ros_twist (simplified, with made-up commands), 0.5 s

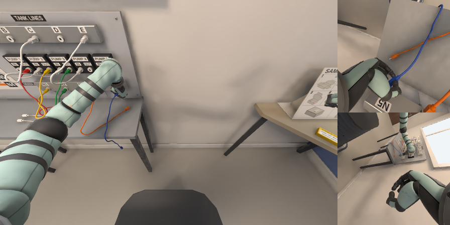R 345 -440 1149, 45 -12 -88, 26 97 0, 0, tips 15 31 91, 16 48 92, 6 37 63. L 612 289 958, 42 70 -58, 0 64 77, 4, tips 13 -27 90, 15 -49 92, 6 -38 53. Base. Head 0 43. Camera 138 -1 1368, 64 0 -77, 0 -100 0

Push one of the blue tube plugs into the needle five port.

right_twist: {linear: {x: 0.000, y: 0.000, z: 0.000}, angular: {x: 0.00, y: 0.00, z: 0.00}}
right_gripper: {position: 0.000}
right_thumb: {thumb_x: 0.000, thumb_y: 0.000, thumb_z: 0.000}
right_index: {index_x: 0.000, index_y: 0.000, index_z: 0.000}
right_middle: {middle_x: 0.000, middle_y: 0.000, middle_z: 0.000}
left_twist: {linear: {x: 0.000, y: 0.000, z: 0.000}, angular: {x: 0.00, y: 0.00, z: 0.00}}
left_gripper: {position: 0.000}
left_thumb: {thumb_x: 0.000, thumb_y: 0.000, thumb_z: 0.000}
left_index: {index_x: 0.000, index_y: 0.000, index_z: 0.000}
left_middle: {middle_x: 0.000, middle_y: 0.000, middle_z: 0.000}
cmd_vel: {linear: {x: 0.000, y: 0.000}, angular: {z: 0.000}}
head: {pan: 0.00, tilt: 0.00}
